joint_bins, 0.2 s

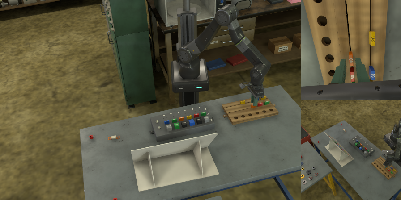R joints -49 45 81 0 54 125, 456 361 62, 0 0 -100, -97 -24 0, 20. Torso joints 501. Base. Camera 1976 -102 1406, -76 -8 -64, -2 100 -9

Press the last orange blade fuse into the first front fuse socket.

128 132 129 128 123 128 46 128 128 128 128
